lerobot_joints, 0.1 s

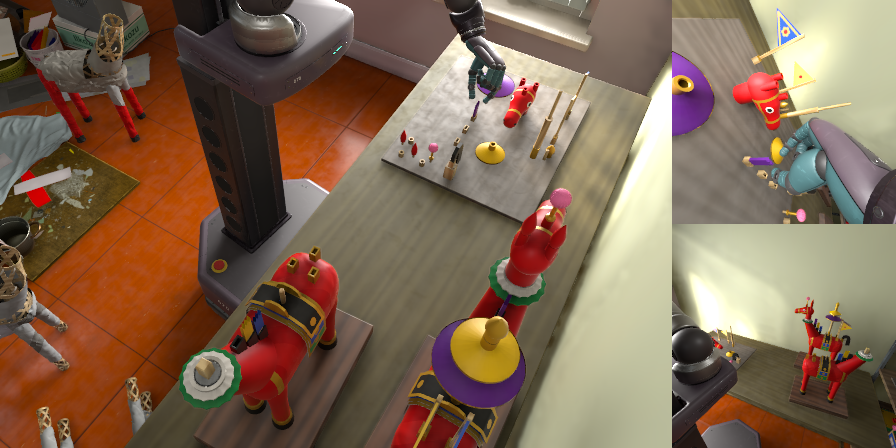R joints -80 71 -12 81 129 -53 -80, 355 399 766, 14 -50 -86, 99 11 9, 10, tips 15 29 125, 15 65 125, 7 43 74, -10 40 66, -22 39 59. Torso joints 717. Base. Camera 734 -622 1672, -37 45 -81, 77 63 0
{"j1.pos": -80.4, "j2.pos": 71.4, "j3.pos": -12.3, "j4.pos": 80.7, "j5.pos": 129.0, "j6.pos": -52.7, "j7.pos": -79.6, "grip.pos": 10, "thumb_x.pos": 15.4, "thumb_y.pos": 29.3, "thumb_z.pos": 124.7, "index_x.pos": 15.1, "index_y.pos": 64.6, "index_z.pos": 125.2, "middle_x.pos": 6.6, "middle_y.pos": 43.3, "middle_z.pos": 73.7, "ring_x.pos": -9.9, "ring_y.pos": 40.0, "ring_z.pos": 65.8, "little_x.pos": -21.5, "little_y.pos": 38.9, "little_z.pos": 59.3, "t1.pos": 716.7, "forward.pos": 0.0, "left.pos": 0.0, "turn_left.pos": 0.0}

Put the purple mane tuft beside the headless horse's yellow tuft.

{"j1.pos": -80.0, "j2.pos": 74.8, "j3.pos": -12.1, "j4.pos": 78.6, "j5.pos": 128.8, "j6.pos": -51.6, "j7.pos": -78.3, "grip.pos": 10, "thumb_x.pos": 15.4, "thumb_y.pos": 28.6, "thumb_z.pos": 124.4, "index_x.pos": 15.0, "index_y.pos": 64.9, "index_z.pos": 125.2, "middle_x.pos": 6.5, "middle_y.pos": 43.3, "middle_z.pos": 73.9, "ring_x.pos": -10.0, "ring_y.pos": 40.0, "ring_z.pos": 65.8, "little_x.pos": -21.3, "little_y.pos": 38.9, "little_z.pos": 59.3, "t1.pos": 716.9, "forward.pos": 0.0, "left.pos": -0.1, "turn_left.pos": 0.0}
